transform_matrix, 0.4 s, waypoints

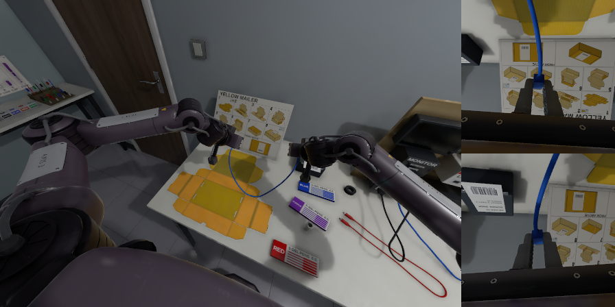R 647 -34 209, 71 18 -69, -24 97 0, 14. L 580 210 230, 71 -11 -70, 15 99 0, 14. Base. Head 24 46. Camera 130 34 659, 63 28 -72, 41 -91 0
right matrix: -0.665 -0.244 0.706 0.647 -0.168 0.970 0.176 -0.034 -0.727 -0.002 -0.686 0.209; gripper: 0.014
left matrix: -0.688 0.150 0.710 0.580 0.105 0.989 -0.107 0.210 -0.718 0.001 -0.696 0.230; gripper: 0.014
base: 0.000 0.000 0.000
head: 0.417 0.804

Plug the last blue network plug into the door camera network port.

right matrix: -0.631 -0.314 0.709 0.617 -0.208 0.949 0.235 -0.088 -0.747 0.001 -0.664 0.283; gripper: 0.000
left matrix: -0.617 0.312 0.723 0.574 0.202 0.950 -0.238 0.202 -0.761 -0.001 -0.649 0.310; gripper: 0.000
